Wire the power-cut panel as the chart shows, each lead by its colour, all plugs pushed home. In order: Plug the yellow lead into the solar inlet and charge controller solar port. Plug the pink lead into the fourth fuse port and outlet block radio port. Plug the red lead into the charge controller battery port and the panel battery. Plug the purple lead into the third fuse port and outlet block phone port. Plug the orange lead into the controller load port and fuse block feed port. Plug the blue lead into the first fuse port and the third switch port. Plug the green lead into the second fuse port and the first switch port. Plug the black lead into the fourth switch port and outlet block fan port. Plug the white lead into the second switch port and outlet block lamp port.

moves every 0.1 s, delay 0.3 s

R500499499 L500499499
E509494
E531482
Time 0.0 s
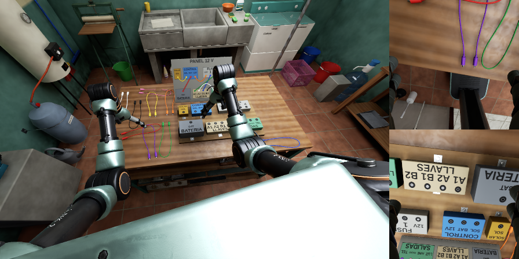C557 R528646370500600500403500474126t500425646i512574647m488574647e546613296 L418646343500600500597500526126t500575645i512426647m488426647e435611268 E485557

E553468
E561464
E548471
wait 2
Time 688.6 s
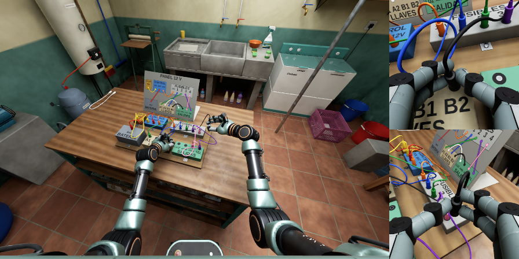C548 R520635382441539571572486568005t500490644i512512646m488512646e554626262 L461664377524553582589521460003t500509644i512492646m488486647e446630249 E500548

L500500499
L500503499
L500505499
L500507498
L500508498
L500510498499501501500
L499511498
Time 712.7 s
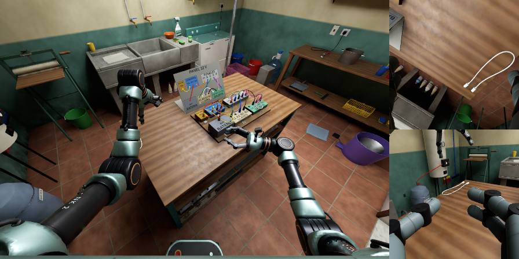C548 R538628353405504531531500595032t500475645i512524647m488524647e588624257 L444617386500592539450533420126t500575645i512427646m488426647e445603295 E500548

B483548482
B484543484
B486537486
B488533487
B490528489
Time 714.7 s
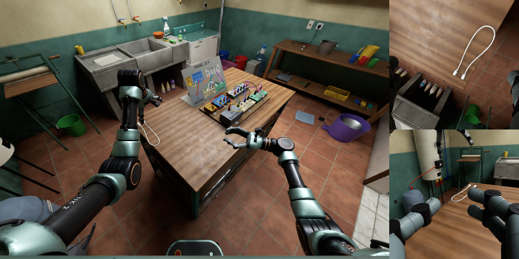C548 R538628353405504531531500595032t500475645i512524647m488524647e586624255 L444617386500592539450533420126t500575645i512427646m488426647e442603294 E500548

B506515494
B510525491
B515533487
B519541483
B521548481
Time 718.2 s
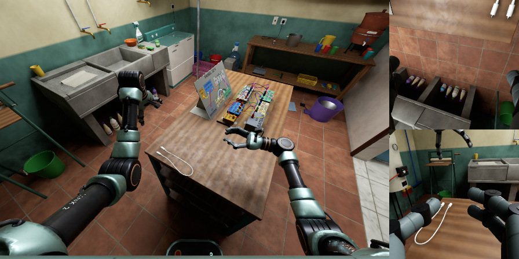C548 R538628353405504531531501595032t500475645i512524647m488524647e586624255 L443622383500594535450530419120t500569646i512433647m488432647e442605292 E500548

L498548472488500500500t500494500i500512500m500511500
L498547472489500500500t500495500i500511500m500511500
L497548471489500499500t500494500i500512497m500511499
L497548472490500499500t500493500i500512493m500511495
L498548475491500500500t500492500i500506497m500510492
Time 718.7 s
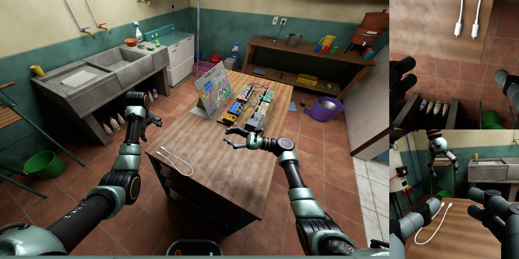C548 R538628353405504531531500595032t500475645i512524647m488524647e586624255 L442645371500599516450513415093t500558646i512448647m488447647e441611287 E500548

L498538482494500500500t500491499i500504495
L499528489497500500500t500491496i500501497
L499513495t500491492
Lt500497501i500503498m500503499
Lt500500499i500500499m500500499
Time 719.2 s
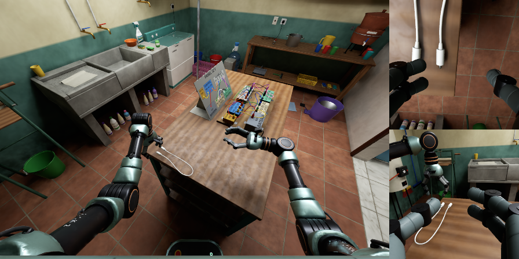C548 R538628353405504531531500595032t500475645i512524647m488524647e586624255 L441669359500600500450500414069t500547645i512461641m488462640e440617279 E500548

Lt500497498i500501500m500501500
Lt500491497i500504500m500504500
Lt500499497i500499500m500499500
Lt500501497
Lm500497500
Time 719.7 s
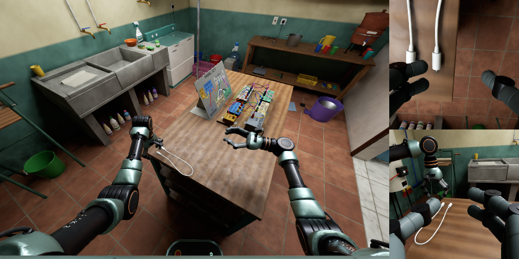C548 R538628353405504531531500595032t500475645i512524647m488524647e585624255 L441671358500600500450500414058t500538640i512463639m488464639e440618278 E500548

L499499500
hold
hold
hold
L502512503500502500500
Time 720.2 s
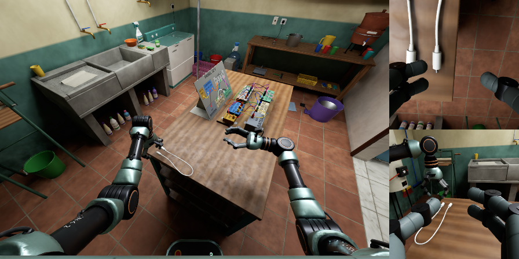C548 R538628353405504531531500595032t500475645i512524647m488524647e585624255 L441671358500600500450500414060t500539637i512462639m488462638e440618278 E500548

L504525506500503500500
L503528505
L501521502
L502512503
L505504505
L507500508
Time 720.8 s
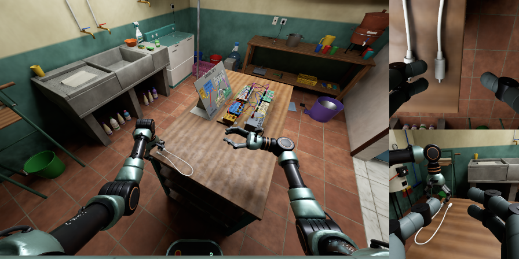C548 R538628353405504531531501595032t500475645i512524647m488524647e585624255 L442679360500600500447500415060t500539637i512462639m488462639e441616281 E500548

L507499509
L504499506
hold
hold
Lt500498498i500504494m500504494
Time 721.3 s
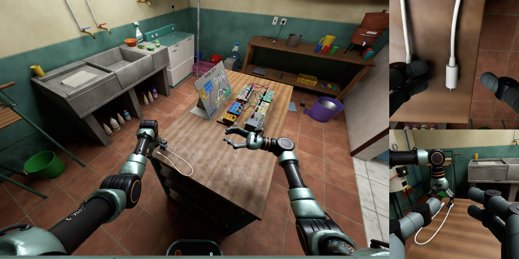C548 R538628353405504531531500595032t500475645i512524647m488524647e585624255 L445683364500600500447500415060t500539637i512463638m488462639e442612285 E500548

Lt500488492i500512492m500512492
Lm500512493
Li500510496m500511496
Lt500496498i500506499
Li500505500m500505500
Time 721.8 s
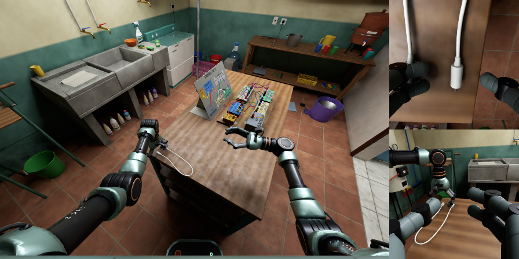C548 R538628353405504531531500595032t500475645i512524647m488524647e586624255 L445683365500600500447500415047t500533633i512470633m488469633e442611286 E500548

Lt500498500m500503500
Lt500495500
L499500499
L499503498
L499506497
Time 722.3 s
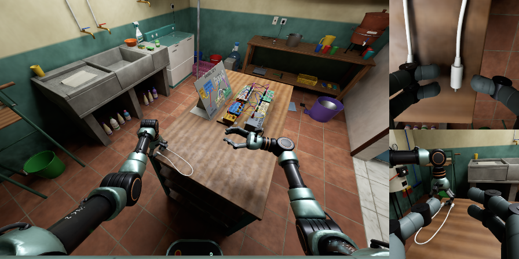C548 R538628353405504531531500595032t500475645i512524647m488524647e586624255 L445683365500600500447500415031t500526629i512478631m488478631e442611286 E500548

L499507497
L499505498
L499502499
hold
hold
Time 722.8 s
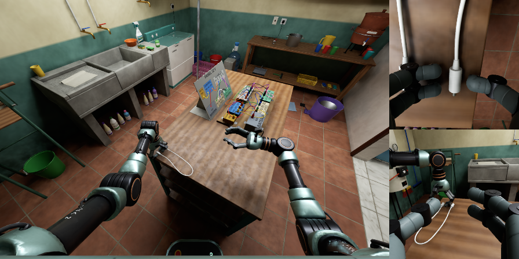C548 R538628353405504531531500595032t500475645i512524647m488524647e585624255 L445686364500600500447500415026t500522629i512479631m488479631e442611286 E500548

Lt500498500i500504500m500504500
Lt500497500i500505500m500505500
Li500505500m500505500
Lt500497500i500505500m500505500
Lt500497500i500505500m500505500
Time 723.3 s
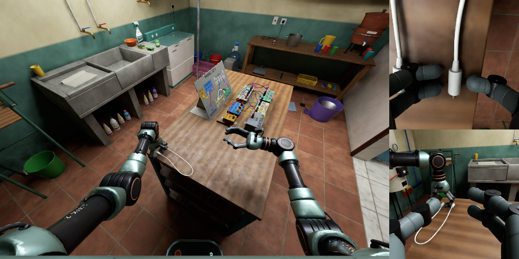C548 R538628353405504531531501595032t500475645i512524647m488524647e585624255 L445686364500600500447500415025t500522629i512479631m488479631e442611286 E500548

Lt500497500i500505500m500505500
Lt500496500i500505500m500505500
Lt500496500i500505500m500505500
Lt500501500i500501500m500501500
Lt500496497i500504498m500504498
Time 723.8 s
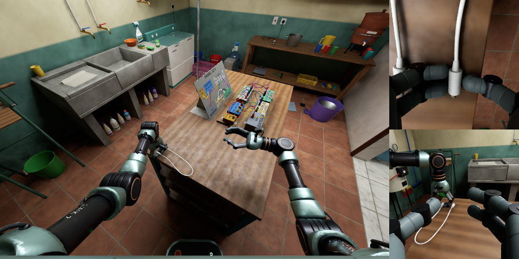C548 R538628353405504531531500595032t500475645i512524647m488524647e585624255 L445686364500600500447500415014t500517629i512487631m488487631e442611286 E500548

Lt500490494i500508495m500507495
Lt500486491i500510493m500510493
hold
Lt500487492i500511494m500511494
Lt500487493m500511495
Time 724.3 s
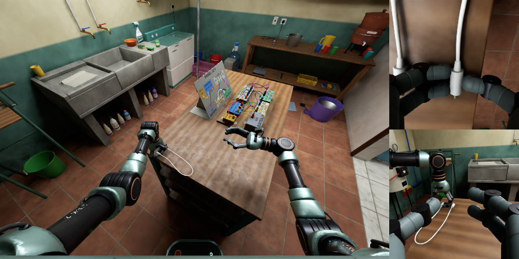C548 R538628353405504531531501595032t500475645i512524647m488524647e585624255 L445686364500600500447500415009t500515629i512490630m488490630e442611286 E500548

hold
hold
R500502499 L500483504501501500500
R500506500 L501466510502502498500
R501509501 L503450514504505495500
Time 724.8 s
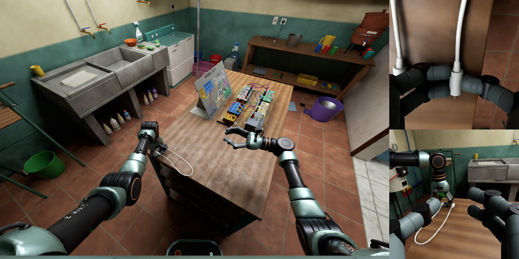C548 R538628353405504531531500595032t500475645i512524647m488524647e585624255 L445686364500600500447500415008t500515629i512490630m488490630e442611286 E500548

R501511501 L503441515505510492500
R500511500 L505439515508517487500
R500512500 L507438514511523484500
R500513500 L509444509514527482500
R500512500 L509449506516528483500
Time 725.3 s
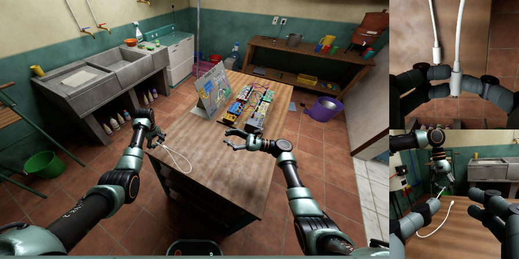C548 R538633354405503531531501595032t500475645i512524647m488524647e584624256 L446664371509599506439511422008t500514629i512490630m488490630e440610287 E500548

R500512499500501499500 L509453504518529483500
R500512499 L508455502519528484500
R500513499 L507456499521527485500
R500513499 L506456498523527485500
R500512498 L505456495524526485500
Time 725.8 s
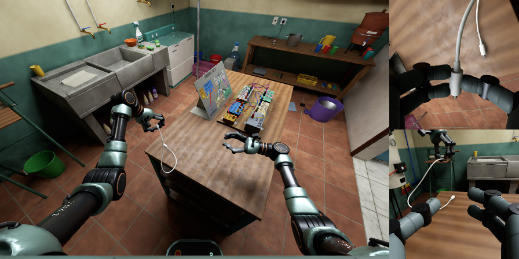C548 R539640354405504532532500595032t500475645i512524647m488524647e583624257 L452636376545587519419549468008t500515629i512490630m488490630e430609288 E500548

R499512498 L503454494525524486500
R499512497 L502452491527522485500
R499512497 L500451489528520485500
R499512497 L497450487529519485500
R499512496 L494448486530518484500
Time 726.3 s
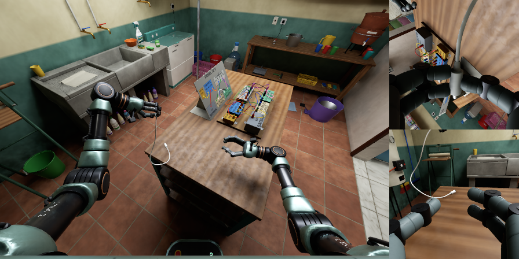C548 R539648354405504532532500595032t500475645i512524647m488524647e581624259 L456609374578558524437569537008t500515629i512490630m488490630e416606287 E500548

R498512496501499500500 L491446484531515483500
R498512496 L489447483531512483500
R498509497 L490458486524509486500
R500506497 L492467490517506490500
R500502498 L497472494509503495500
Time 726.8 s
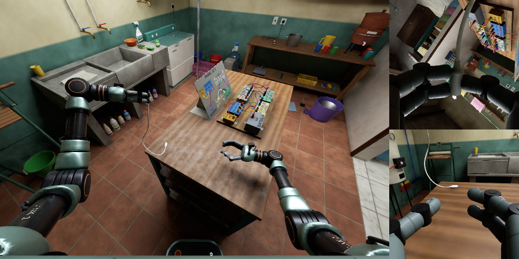C548 R538654353405504531531500595032t500475645i512524647m488524647e580624261 L453583368595525520470550581008t500515629i512490630m488490630e407604285 E500548

L500473497
L501475498
R501499499 L501476499
L500477499
L500478498
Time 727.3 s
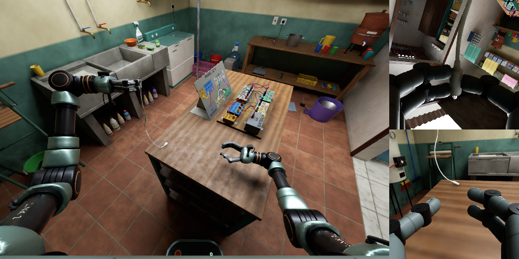C548 R538657352405504531531500595032t500475645i512524647m488524647e579623261 L451566364598509517481534592008t500515629i512490630m488490630e402600285 E500548

L500479498
L500479498
L500478499
L503479499
L517483498
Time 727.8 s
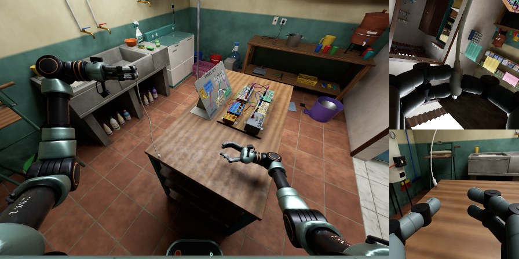C548 R538657352405504531531500595032t500475645i512524647m488524647e579623261 L451554364598509517481534592008t500515629i512490630m488490630e402594289 E500548

L531488498
L539490498
L540491498
L538491498
L538490498
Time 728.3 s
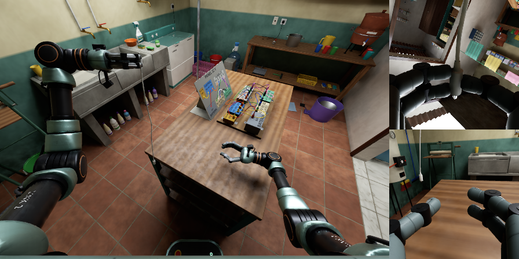C548 R538657352405504531531500595032t500475645i512524647m488524647e579623261 L462546364598509517481534592008t500515629i512490630m488490630e409593294 E500548

L537490498
L538491498
L538491497
L538491498
L538490498m500512493
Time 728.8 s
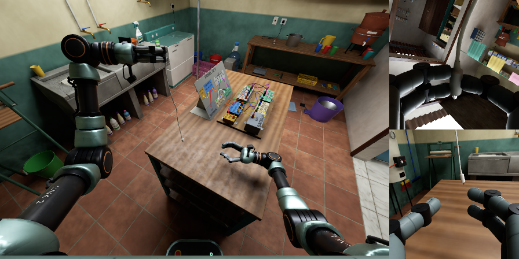C548 R538657352405504531531500595032t500475645i512524647m488524647e579623261 L482542364598509517481534592008t500515629i512490630m488490630e426594299 E500548

L537490498
L537490497
L535492497
L521495498
L507497499
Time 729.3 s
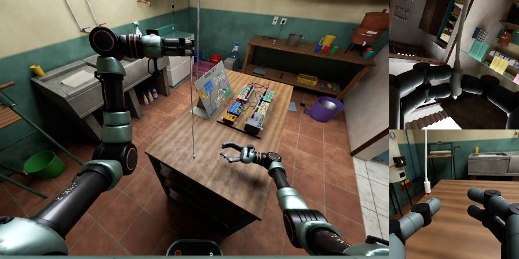C548 R538657352405504531531500595032t500475645i512524647m488524647e579623261 L502537363598509517481534592008t500515629i512490630m488490630e444592301 E500548

hold
hold
L498499498
hold
hold
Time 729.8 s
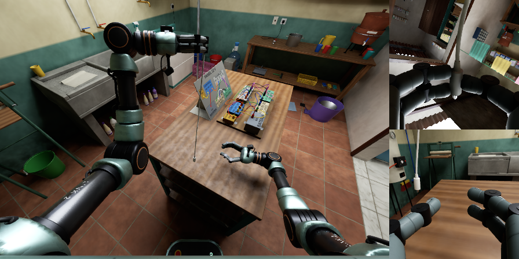C548 R538657352405504531531500595032t500475645i512524647m488524647e579623261 L508536363598509517481534592008t500515629i512490630m488490630e449591301 E500548

hold
hold
hold
hold
hold
